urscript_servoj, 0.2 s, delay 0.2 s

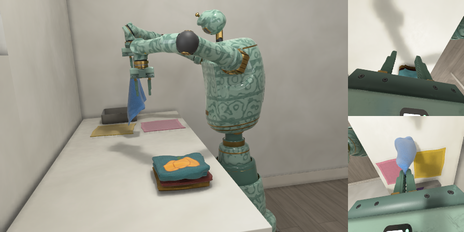R joints 123 22 -96 72 156 -128 7, 534 -132 1193, -1 -3 -100, 100 -1 -1, 4. L joints 119 35 -105 95 -106 105 -66, 500 172 1092, 0 1 -100, -100 1 0, 47. Torso joints 332. Base. Camera 548 1587 1282, -13 -97 -22, -99 14 -6
servoj([2.1386, 0.3767, -1.6705, 1.2584, 2.7284, -2.2310, 0.1253]) # right
rq_move(246) # right
servoj([2.0837, 0.6123, -1.8317, 1.6596, -1.8453, 1.8358, -1.1602]) # left
rq_move(147) # left
set_torso([0.332])
set_base([0.000, 0.000, 0.0000])

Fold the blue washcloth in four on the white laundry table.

servoj([2.1385, 0.3767, -1.6697, 1.2588, 2.7284, -2.2316, 0.1233]) # right
rq_move(255) # right
set_base([0.000, 0.000, 0.0004])
